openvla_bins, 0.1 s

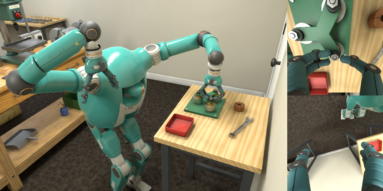R -168 -15 903, 5 86 50, 68 -40 62, 126, tips 0 -75 146, 12 74 147, -12 74 147. L 362 18 1244, 5 86 51, 84 24 -49, 21, tips 0 20 129, 12 -18 131, -12 -18 130. Base. Camera 1591, -5 -86 -50

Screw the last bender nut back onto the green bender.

128 128 128 128 128 128 255 128 128 128 128 128 128 128 128 128 128 128 128 126 90 105 43 128 128 128 128 128 128 128 128 128 128 128 128
